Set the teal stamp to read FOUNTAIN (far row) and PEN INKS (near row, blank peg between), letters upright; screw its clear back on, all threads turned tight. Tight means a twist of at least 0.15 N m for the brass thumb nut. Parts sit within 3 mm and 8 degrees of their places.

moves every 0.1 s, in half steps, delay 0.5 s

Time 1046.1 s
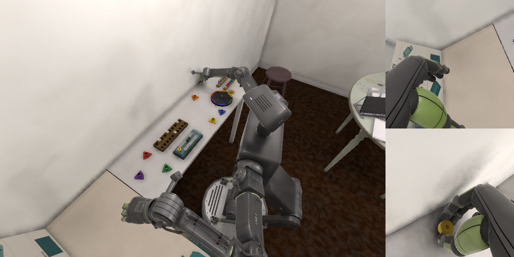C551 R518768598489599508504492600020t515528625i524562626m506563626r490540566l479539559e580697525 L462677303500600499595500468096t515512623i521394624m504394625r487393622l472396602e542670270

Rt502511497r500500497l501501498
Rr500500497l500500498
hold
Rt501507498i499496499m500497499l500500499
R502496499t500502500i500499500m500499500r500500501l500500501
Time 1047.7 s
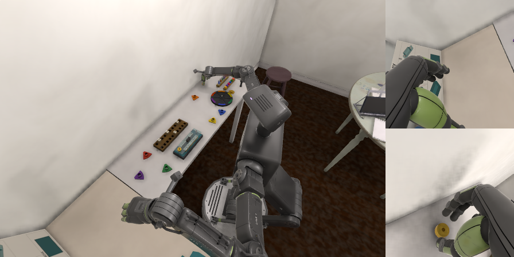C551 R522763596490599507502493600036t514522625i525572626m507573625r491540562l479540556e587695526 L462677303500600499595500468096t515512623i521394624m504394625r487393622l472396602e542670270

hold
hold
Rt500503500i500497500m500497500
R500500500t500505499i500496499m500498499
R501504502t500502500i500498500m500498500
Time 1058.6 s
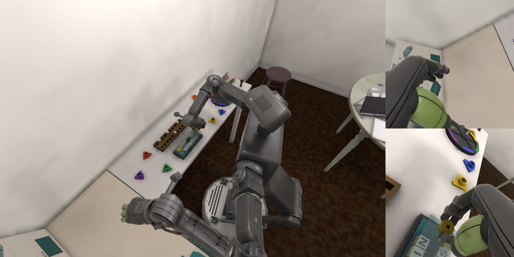C551 R506755461499600502555499583016t515530624i524561626m506562625r490543556l478542551e532693498 L462677303500600499595500468096t515512623i521394624m504394625r487393622l472396602e542670270

R502500503498592501500
R502498503500592500500
R502498503500594500500
R501500502500594500500
R502498503500594500500
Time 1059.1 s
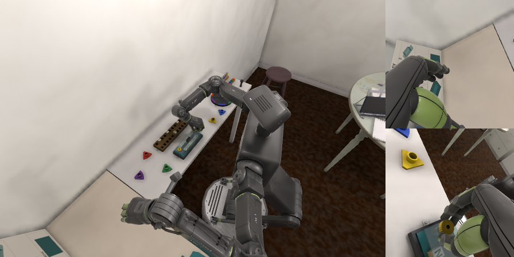C551 R506755461501600502599499510016t515530624i524561626m506561625r490543556l478542551e535697502 L462677303500600499595500468096t515512623i521394624m504394625r487393622l472396602e542670270

R502498503501592502500
R502500503503592501500t502509498i499494498m500497499
R502498503500584500500t501502500i500499500m500499500
R502498503500566500500t500498500i500502500m500501500
R502500503500534500500t500497500i500504500m500503500
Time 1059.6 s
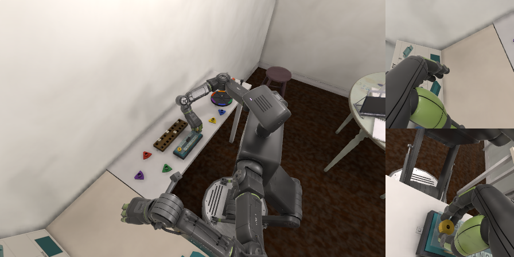C551 R506755461502600501565499424016t515530624i524561626m506562625r490543556l478542551e547699512 L462677303500600499595500468096t515512623i521394624m504394625r487393622l472396602e542670270

Rt500494500i500508500m500506500r500500501l500500501
Rt501492500i500510500m500509499r500499502l501498503
Rt501495500i500507500r500498506l500499503
Rt501500500i500500499m500501500r500499504l501498505
R502498499501476502500t500499500i499500500m500501501l500500503
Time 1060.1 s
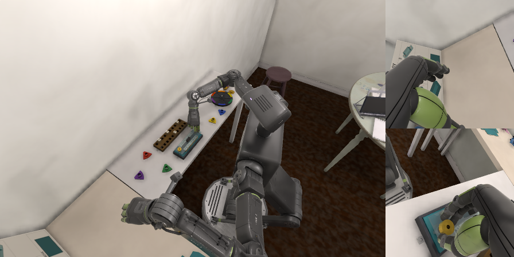C551 R507755461503600500499500400020t514529625i524563626m506564626r490543556l478542551e565699521 L462677303500600499595500468096t515512623i521394624m504394625r487393622l472396602e542670270

R502498499501442502500t500499500m501500500r500500502l500500503
R500500500500414500500m500501500r500500502l500500502
R500500500500396500500
R502498499500384500500r500500502l501500501
R502498499502384499500r500500502l501500501e419488445
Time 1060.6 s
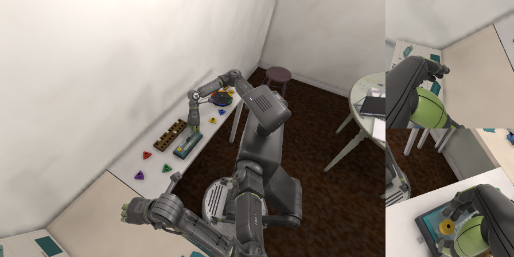C551 R507755461503600500498500400035t515522625i524572626m506572625r490541561l478540555e566699522 L462677303500600499595500468096t515512623i521394624m504394625r487393622l472396602e542670270

R502498499502384499500e425470443
R503498498501382502500e436432441
R503498498501382502500r500499501l500499501e443404434
R503498501503382501500e458410439
R502498503502386499500e475428450
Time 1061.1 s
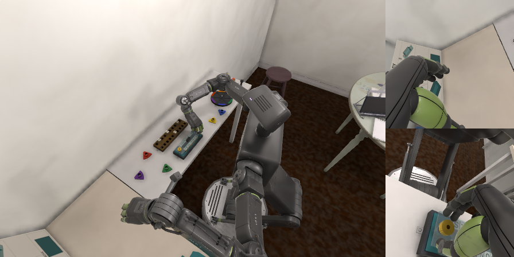C551 R506755461501600501571500429036t515521625i523572626m506572626r490541564l478540558e548700513 L461677303500600499595500468096t515512623i521394624m504394625r487393622l472396602e542670270

R504498502500386500500e486448464
R503498501500384500500
R503498501500384500500
R501498502500384500500e517474508
R501498502500386500500
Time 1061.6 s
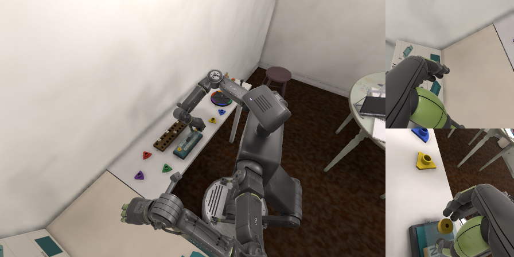C551 R506755461499600503592500540036t515521625i523572626m506572626r490540566l478539560e532683497 L462677303500600499595500468096t515512623i521394624m504394625r487393622l472396602e542670270

R503498501501384502500
R501496502501384502500
R501496502501384502500
R501498502501386502500t500503500i501496500m500497500
R499498503502384499500t500506500i501494500m500495500
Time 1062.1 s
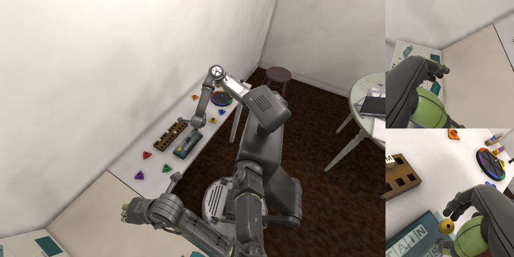C551 R506755461498600500519500598036t515521625i523572626m506572626r490540566l478539560e533673494 L462677303500600499595500468096t515512623i521394624m504394625r487393622l472396602e542670270

R500498504502384499500i500493500m500494500
R500498504501396502500t500505500i500493500m500494500e611524557
R499498503499412503500t500505500i500493500m500494500e586536542
R498498504498440501500t500505500i500493500m500494500
R498498504498474501500t500505500i500498499m500500499
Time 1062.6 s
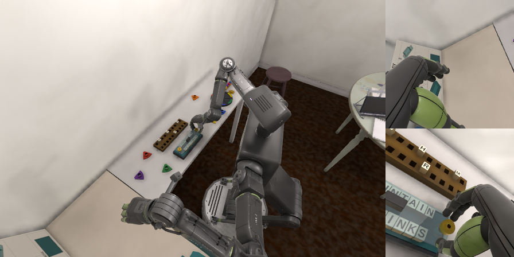C551 R507755460499600498416500554033t515523625i524570626m506571626r490540566l478539560e550670508 L462677303500600499595500468096t515512623i521394624m504394625r487393622l472396602e542670270

R499498503500494500500t500503499i499496499m500498499
Rt500509497i499494498m500496498r500500498l501501498
Rt500512496i498492498m500493498r500500497
Rt500510497i499493498m500495498l501501497
R501498502502518499500r500500497
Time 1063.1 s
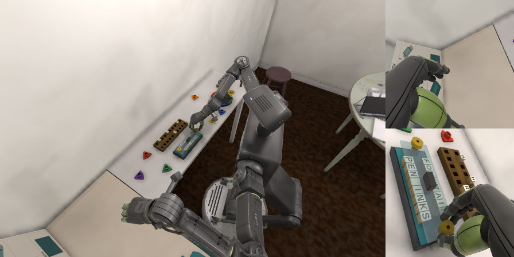C551 R507755460500600497402499479018t516529625i524562627m506563626r490540566l478539560e574675521 L462677303500600499595500468096t515512623i521394624m504394625r487393622l472396602e542671270

R501498502504546500500r500500497l501500498
R500500500503572501500l500500498
R500500500500586500500t501509498r500500497l500500498
R500498500500592500500t502510497l500500498
R502498499500594500500t503511497i498493498m500495498r500501497l500501498
R502500499500596500500t503513496i498493497m500494497l500501498
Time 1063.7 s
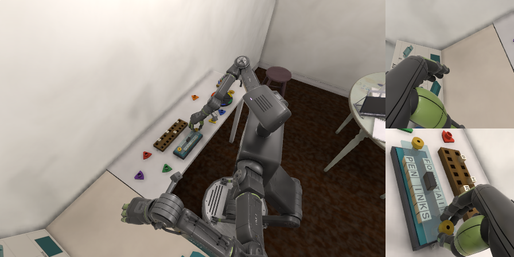C551 R507755460501600498401500483017t515530624i524561626m506563625r490540563l479540557e573675521 L462677303500600499595500468096t515512623i521394624m504394625r487393622l472396602e542670270

R502500499500596500500r500501498l500501498
R503498501500596500500m500494498r500501498l500501498
R503498501497596499500i498492498r500501499
R503498501497594499500
R504498500499594498500r500502499
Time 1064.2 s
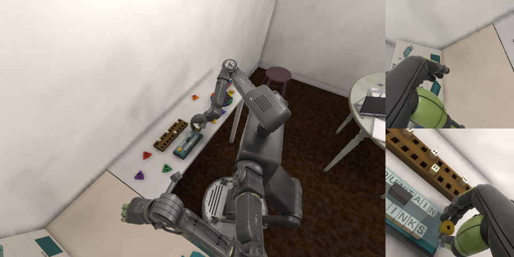C551 R506755461500600500413500548017t514530624i525560626m506563625r490540559l479540554e552677512 L462677303500600499595500468096t515512623i521394624m504394625r487393622l472396602e542670270

R504500500499594498500
R502500499499594498500
R502500499497594499500
R503500501497596499500
R503500501497594499500
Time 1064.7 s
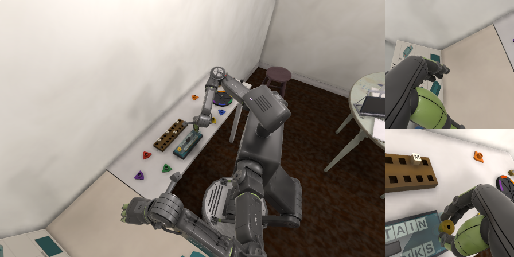C551 R506755461499600500491500600016t514531624i524561626m506564625r490542556l478542551e535681500 L461677303500600499595500468096t515512623i521394624m504394625r487393622l472396602e542670270

R503498501498594501500
R503498501498594501500
R502500499498594501500
R503498501498594501500
R503498501498592501500
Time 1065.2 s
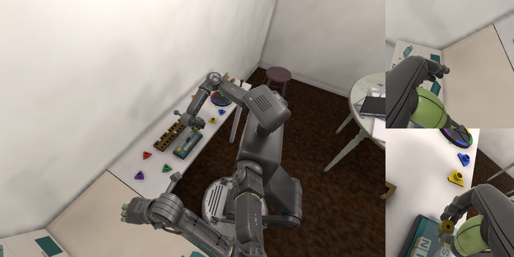C551 R506755461500600501570500571016t516531624i524562626m506563625r490543556l478542551e531688497 L462677303500600499595500468096t515512623i521394624m504394625r487393622l472396602e542670270

R500498500498594501500
R501498502500596500500
R501498502500594500500
R501498502499592503500
R502498503499594503500
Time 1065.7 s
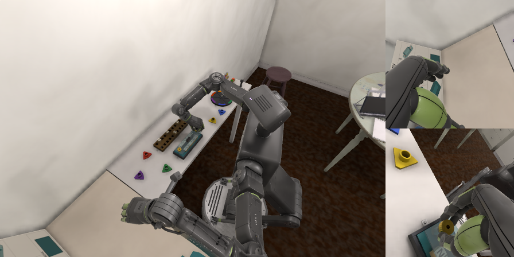C551 R506755461500600501600500492016t516530624i524561626m506562625r490543556l478542551e536692503 L462677303500600499595500468096t515512623i521394624m504394625r487393622l472396602e542670270

R502498503500590500500t501508498i499494498m500497499
R501498502500580500500t500501500i500499500m500499500
R501498502500562500500t501498500i500502500m500501500
R499498503499534503500t501496500i500504500m500504500
Rt501492500i500511500m500508500r500499501l500499501
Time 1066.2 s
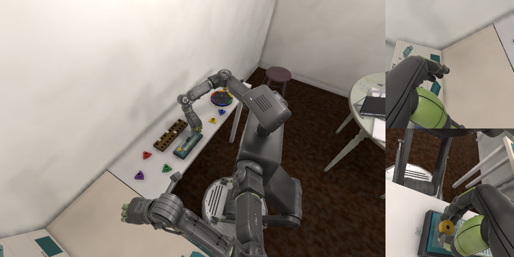C551 R506755461501600501557500418016t516530624i524561626m506562625r490543556l478542551e551694515 L462677303500600499595500468096t515512623i521394624m504394625r487393622l472396602e542671270

R501500502500500500500t500492500i500512499m500508500r500499502
Rt499496500i499507499m500505500r500498506l501498505
Rt499500500i499501499r500499504l501499504
R503498501500476500500t499500500i500499500r500498506
R503498501500442500500r500499505l501499503
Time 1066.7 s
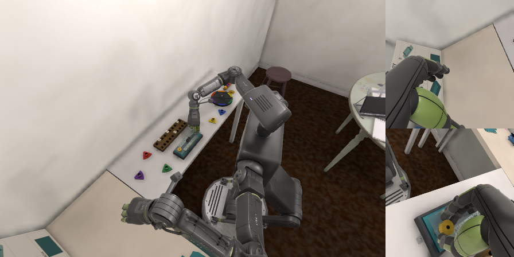C551 R506755461501600500498500400021t516528624i524563626m506565626r490544556l478542551e565693522 L462677303500600499595500468096t515512623i521394624m504394625r487393622l472396602e542671270

R500500500500412500500
R500500500500394500500l500499502
R502500499500386500500r500500501l500500502e414498448
R503498498502382499500
R503498501503382501500
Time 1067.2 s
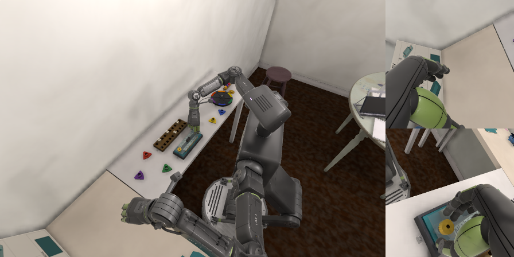C551 R506755461501600501504501400036t515522624i523573625m506572626r490541561l478540555e564693521 L462677303500600499595500468096t515512623i521394624m504394625r487393622l472396602e542670270

R503498501501384502500e442474447
R502498499501384502500e447434439
R503498501503382501500e457422440
R503498501503384501500e470430446
R503500501502384499500e485446462
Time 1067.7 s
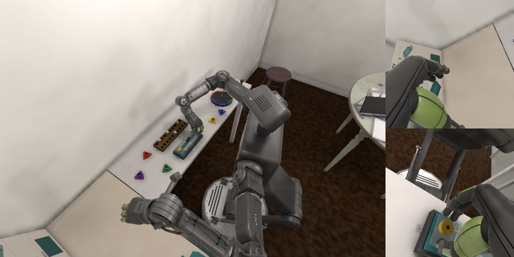C551 R506755461500600500584500446036t515521624i524573625m506572626r490540566l479539559e544694510 L461678303500600499595500468096t515512623i521394624m504394625r487393622l472396602e542670270

R504498502500382500500
R504498502500384500500
R503498501500384500500
R503498501500386500500e524474515
R500498500500384500500e537484536
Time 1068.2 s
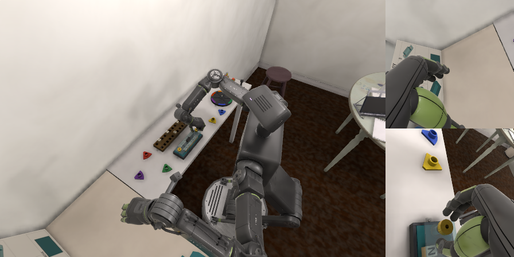C551 R506755461499600501592501539036t515521624i524573625m506572626r490540566l479539559e532680495 L462677303500600499595500468096t515512623i521394624m504394625r487393622l472396602e542670270

R501498502501384502500
R502498503501384502500
R501498502501386502500t500502500i500497500m500497500
R501498502503384501500t500505500i500495500m500494500
R500498504502384499500i500495500e618506565
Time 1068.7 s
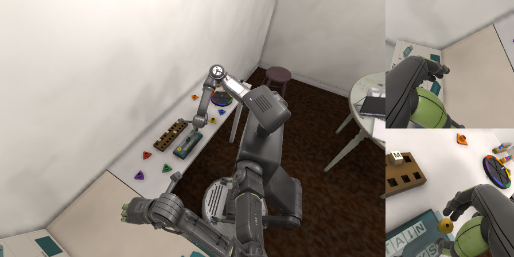C551 R507755461499600499508501600036t515521624i524573625m506572626r490540566l479539559e535672496 L462677303500600499595500468096t515512623i521394624m504394625r487393622l472396602e542670270

R500498504500394500500t500504500i500495500m500494500e611522554
R499498503498410501500t500504500i500495500m500494500e590538544
R498498504498442501500i500495500m500499499
R498498504498476501500t500504500i500494500m500501499
Rt500504500i500499499
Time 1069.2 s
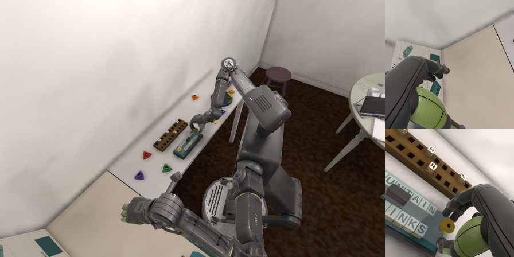C551 R507755460500600499416501554033t515522624i524571625m506570626r490540566l479539559e555672513 L462677303500600499595500468096t515512623i521394624m504394625r487393622l472396602e542670270

Rt500499500i499498499m500499500
Rt500504499i499496499m500497500
Rt501509498i499494499m500495499r500500497l500501498
Rt501511497i499493498m500495498l501500497
R502500503t501508497i499494498l501501497
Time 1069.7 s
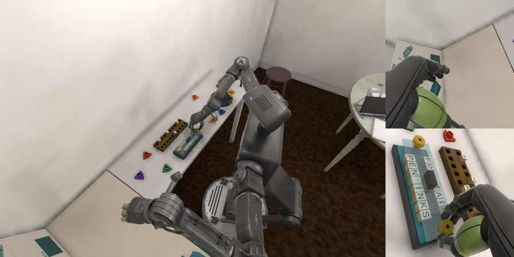C551 R507755460501600499402500478021t515529624i524563626m506565625r490540566l479539559e574676521 L462677303500600499595500468096t515512623i521394624m504394625r487393622l472396602e542671270

Rt500509497i499493498r500500497l501501497
Rt500509498m500496499
Rr500500497l500500498
Rr499500497l500500498
R502500503500508500500
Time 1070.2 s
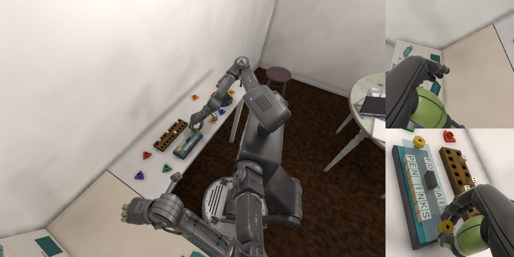C551 R507755460501600499402500479018t515530624i524562625m506563625r491540563l479539557e574677522 L462677303500600499595500468096t515512623i521394624m504394625r487393622l472396602e542671270

R501500502500534500500r500501497l500501498
R503500501500562500500
R503500501500580500500
R500500500498588501500t503509497i498493498m500495498r499501499l500501499
R500500500498594501500t503511497i498492498m499494498
R503500501497594499500t504512497i498492498m499493498r499501499
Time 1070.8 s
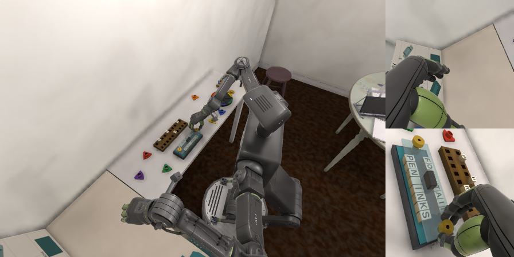C551 R507755461501600499402500479018t515530624i524562625m506563625r490540559l479540553e574677522 L462677303500600499595500468096t515512623i521394624m504394625r487393622l472396602e542671270

R503500501499596498500r500502499
R503500501499594498500m500494498
R503502501500596500500i499491497
R504502500500594500500
R504500500497594499500
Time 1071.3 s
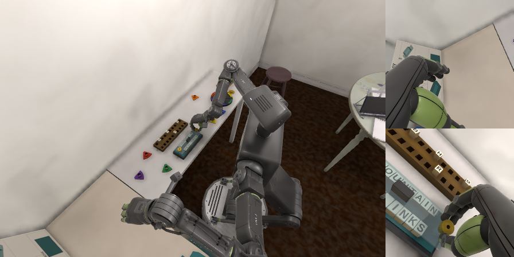C551 R507755461500600499410500543017t514531624i524562625m507563625r490541557l478541551e555678515 L462677303500600499595500468096t515512623i521394624m504394625r487393622l472396602e542670270

R503500501497596499500
R503500501497594499500
R503500501499594498500t502510497i498492497m500496498
R503500501497594499500t502512496i498491497m500495497
R503500501497594499500m500495498
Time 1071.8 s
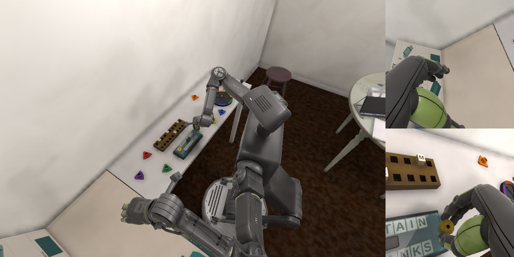C551 R507755461498600500475500597016t515531624i524562626m506563625r490543556l478542551e537683502 L462677303500600499595500468096t515512623i521394624m504394625r487393622l472396602e542670270

R503500501498594501500
R503498501500594500500m500496499
R503498501500594500500
R503500501500594500500
R503498501498594501500
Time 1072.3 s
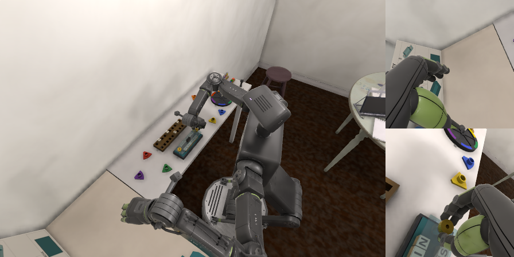C551 R506755461498600501558500581017t515531624i524562625m506562625r490543556l478542551e532689498 L462677303500600499595500468096t515512623i521394624m504394625r487393622l472396602e542670270

R503498501498594501500t501512497i498492498
R502498503500592500500t501513496
R502498503500594500500t501512497m500497499
R501498502500594500500t502510498i498494498m500498499
R501498502500594500500t503509498
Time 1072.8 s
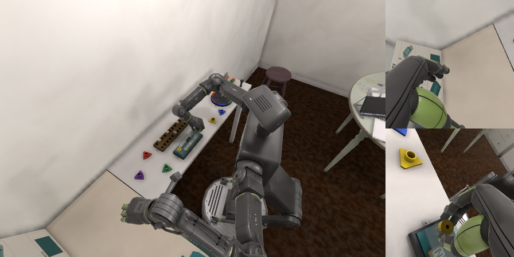C551 R506755461499600502600501498017t515530624i524561625m506562625r490543556l478542551e536693503 L461677303500600499595500468096t515512623i521394624m504394625r487393622l472396602e542670270

R501498502500592500500t502507498i499495498
R502498503499584503500t501503499i500498499m500499499
R502498503499572503500t500499500i500501500m500501500
R501498502500544500500t500497500i500503500m500503500
R501498502500516500500t500495500i500505500m500504500
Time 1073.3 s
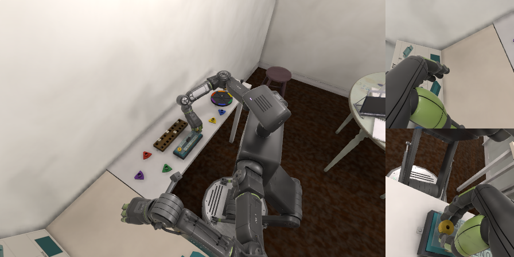C551 R507755461501600502562501422017t514530624i524561626m506562625r490543556l478542551e549695514 L462677303500600499595500468096t515512623i521394624m504394625r487393622l472396602e542671270

Rt501491500i500511500m500508500r500499502l500500502
Rt501495500i500508500m500506500r500498506l500499503
Rr500498504l500499503
R501498502500488500500t501499500m500501500r500498506l501498505
R501500502500456500500r500499505
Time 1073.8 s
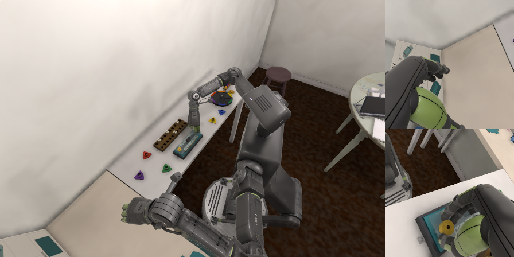C551 R507755461502600501499501400021t514528624i524563626m506565625r490543556l478542551e565695521 L462677303500600499595500468096t515512623i521394624m504394625r487393622l472396602e542671270

R502500499500424500500l501499504
R501500497500400500500r500500502l500500502
R502500499500388500500r500500501
R502498499502384499500r500500501l500500501e418494446
R503498501502384499500
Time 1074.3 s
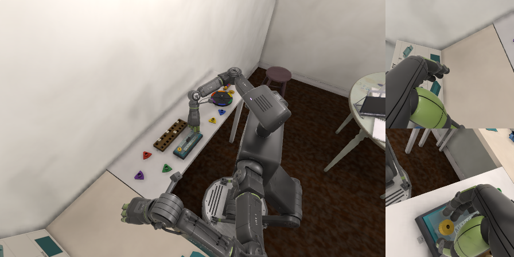C551 R507755461502600501501501400035t515522624i524572625m506572625r490541561l478540555e565695521 L462677303500600499595500468096t515512623i521394624m504394625r487393622l472396602e542671270

R503498501502382499500e437480446
R502500499501382502500e443440441
R502498499501382502500e454412439
R504498502503384501500e468422447
R504500502502384499500
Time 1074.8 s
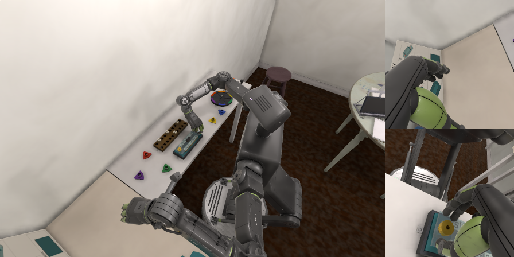C551 R507755461500600502572501430036t515521624i524572625m506572625r490540565l478539559e545696511 L461677303500600499595500468096t515512623i521394624m504394625r487393622l472396602e542670270

R504498502500384500500
R501498502500384500500
R501498502500384500500
R503498501500386500500
R503498501501386502500
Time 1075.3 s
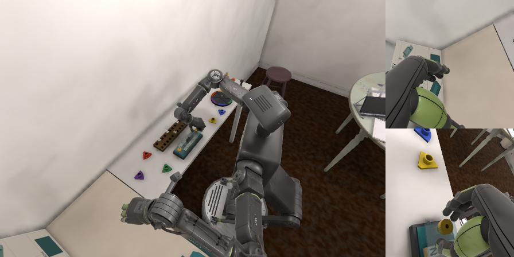C551 R506755461498600502591501542036t515521624i524572625m506572625r490540566l479539560e532681496 L462678303500600499595500468096t515512623i521394624m504394625r487393622l472396602e542670270

R501498502501384502500
R499498503500384500500e567482552
R499498503500384500500
R501498502501384502500t500504500i500495500m500495500
R502498503501386502500e612506563
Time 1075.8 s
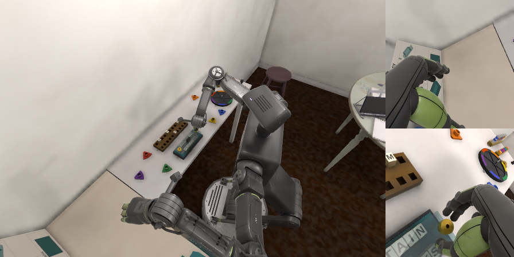C551 R507755461498600499506501600036t515521624i524572625m506572625r490540566l479539560e534676497 L462677303500600499595500468096t515512623i521394624m504394625r487393622l472396602e542670270

R500498504501392502500t500504500i500495500m500495500
R499498503501406502500t500504500i500494500m500495500e591534541
R498498504500426500500i500495500m500495500e567538530
R498498504500458500500t500503500i500494500m500499500
Rt500504500i500499500m500501500
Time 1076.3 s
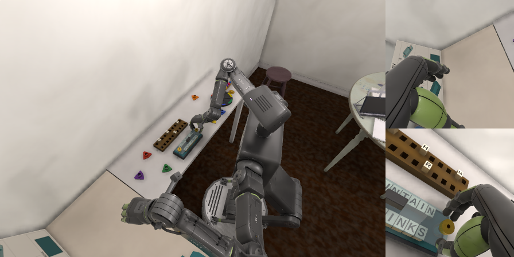C551 R507755461500600497421502561036t515521624i524572625m506572625r490540566l479539560e554674513 L462677303500600500595500468096t515512623i521394624m504394625r487393622l472396602e542670270

hold
R501500502498500501500t499504500
Rt500503499i499495499m500497499
Rt500507498i499493498m500495498r500500497l500500498
R499500503500508500500t500504499i499495499m500496499l501500497
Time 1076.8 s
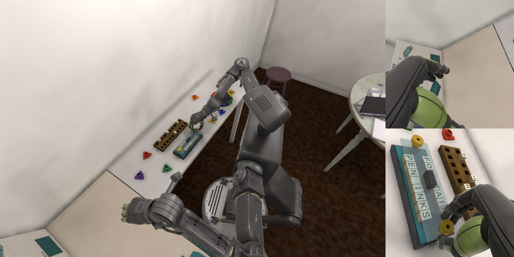C551 R507755460502600498402501479021t516527624i524563626m506564625r490540566l479539560e574679522 L462677303500600499595500468096t515512623i521394624m504394625r487393622l472396602e542671270

R501500502503532501500t500505499i499495499r500500497
R503498501506558501500t501507498r500500497l501501498
R500500500503578501500t501508498i499495499m500497499r500500497l500500498
R500500500500590500500t502508498i499494498r500500497l500500498
R500498500498594501500t502509497i499493497m500495498r500500497l500500498
